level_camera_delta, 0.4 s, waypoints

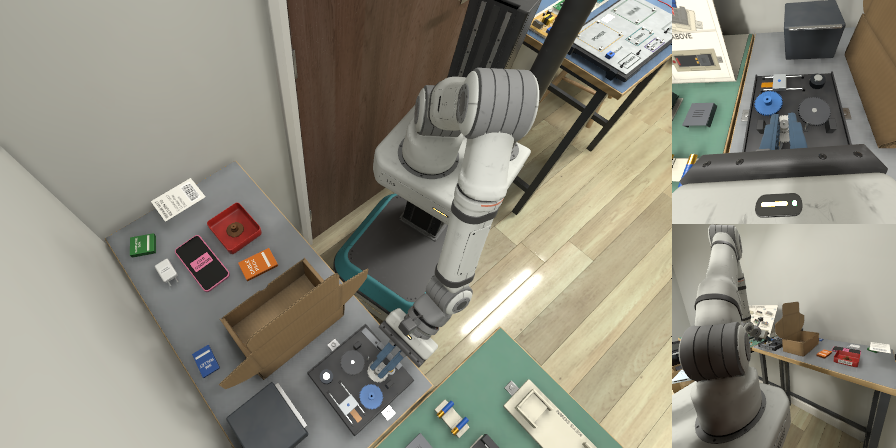R 92 917 165, -58 62 -53, -68 -1 73, 12. Camera 1819, 0 87 49, 100 0 0

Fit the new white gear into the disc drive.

R500500500500500500511
